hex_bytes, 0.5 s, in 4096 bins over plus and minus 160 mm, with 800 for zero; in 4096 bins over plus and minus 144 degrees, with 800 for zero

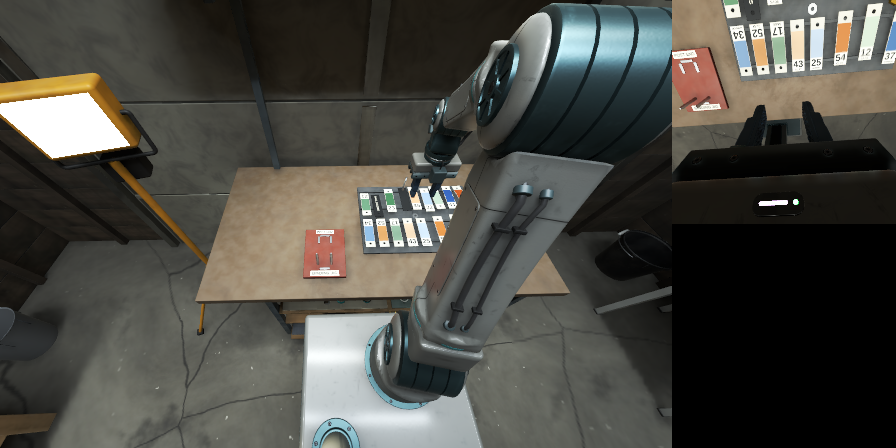R 245 498 474, 0 100 0, 100 0 3, 44. Base. Camera 795, 0 81 59, 100 0 0

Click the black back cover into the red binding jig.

C1482EB55800800800990800800800
